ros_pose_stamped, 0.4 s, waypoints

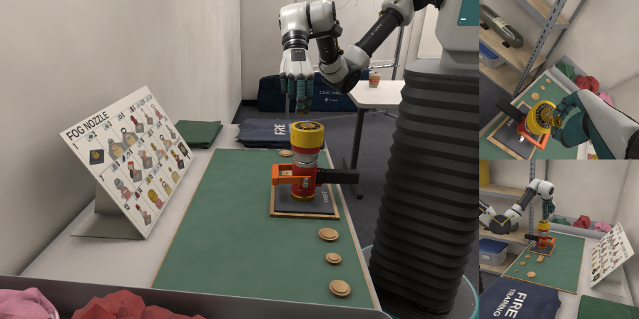R 526 -291 271, 0 0 -100, 83 56 0, 17, tips 14 31 124, 24 61 125, 6 63 125, -10 43 56, -22 42 51. Base. Camera 1241 59 490, -72 -55 -42, -60 80 -2
pose: {position: {x: 0.5255, y: -0.2915, z: 0.2712}, orientation: {x: 0.468, y: 0.884, z: 0.001, w: 0.000}}
gripper: {position: 0.0165}
thumb: {thumb_x: 0.0142, thumb_y: 0.0308, thumb_z: 0.1242}
index: {index_x: 0.0238, index_y: 0.0615, index_z: 0.1254}
middle: {middle_x: 0.0056, middle_y: 0.0633, middle_z: 0.1248}
ring: {ring_x: -0.0102, ring_y: 0.0434, ring_z: 0.0557}
little: {little_x: -0.0220, little_y: 0.0423, little_z: 0.0505}
base: {forward: 0.0000, left: 0.0000, turn_left: 0.000}

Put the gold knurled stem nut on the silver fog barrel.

pose: {position: {x: 0.5352, y: -0.2656, z: 0.2764}, orientation: {x: 0.378, y: 0.926, z: 0.001, w: -0.002}}
gripper: {position: 0.0019}
thumb: {thumb_x: 0.0166, thumb_y: 0.0504, thumb_z: 0.1174}
index: {index_x: 0.0218, index_y: 0.0503, index_z: 0.1217}
middle: {middle_x: 0.0054, middle_y: 0.0539, middle_z: 0.1211}
ring: {ring_x: -0.0103, ring_y: 0.0437, ring_z: 0.0555}
little: {little_x: -0.0216, little_y: 0.0423, little_z: 0.0505}
base: {forward: 0.0001, left: 0.0000, turn_left: 0.000}
